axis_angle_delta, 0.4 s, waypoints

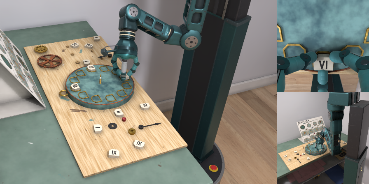R 331 -108 52, 0 0 -100, -74 -67 0, 26, tips 0 -20 152, 19 11 152, -19 11 152. Base. Camera 1219 749 889, -61 -53 -60, -70 71 9

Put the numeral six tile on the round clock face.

position: 0.0 0.0 -0.4; gripper: 1.2; thumb: 0.0 0.2 -0.1; index: -0.3 -0.2 -0.1; middle: 0.3 -0.2 -0.1
base: 0.0 0.0 0.0
